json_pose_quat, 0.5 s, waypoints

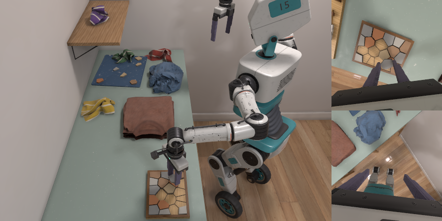R 369 -29 374, 0 0 -100, 0 -100 0, 128. L 35 695 76, 0 0 -100, 97 -25 0, 44. Base. Camera -406 1189 1060, 53 -53 -67, -71 -71 0
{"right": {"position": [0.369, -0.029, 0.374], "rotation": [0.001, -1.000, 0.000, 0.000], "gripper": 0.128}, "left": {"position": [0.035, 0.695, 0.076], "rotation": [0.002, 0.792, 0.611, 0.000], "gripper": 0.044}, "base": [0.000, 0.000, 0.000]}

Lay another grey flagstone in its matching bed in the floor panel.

{"left": {"position": [0.017, 0.716, 0.073], "rotation": [-0.001, 0.509, 0.861, 0.001], "gripper": 0.034}}
